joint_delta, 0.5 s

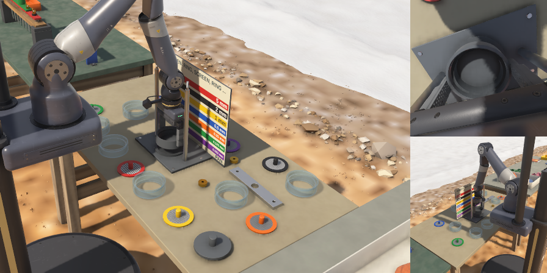R joints 8 58 103 1 19 -9, 431 -48 63, 0 0 -100, -1 100 0, 103. Torso joints 580. Base. Camera -339 -1283 975, 51 68 -53, 82 -57 5

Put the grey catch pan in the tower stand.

R500501500503496495489 B500500500
